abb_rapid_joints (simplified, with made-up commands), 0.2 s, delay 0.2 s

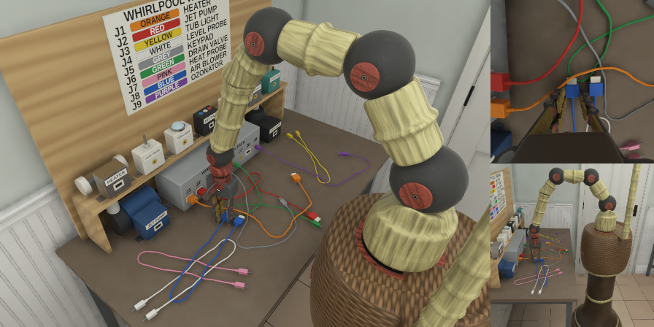R joints 16 37 42 82 0 18 78, 545 -149 861, 0 0 -100, -100 7 0, 27. Torso joints 413. Base. Camera 147 568 1777, 31 -70 -64, -92 -40 -1
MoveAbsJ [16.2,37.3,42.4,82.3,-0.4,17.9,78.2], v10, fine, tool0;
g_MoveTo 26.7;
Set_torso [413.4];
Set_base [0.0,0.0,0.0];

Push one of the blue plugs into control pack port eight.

MoveAbsJ [16.5,34.5,42.0,84.1,-0.4,19.2,77.9], v100, fine, tool0;
g_MoveTo 0.1;
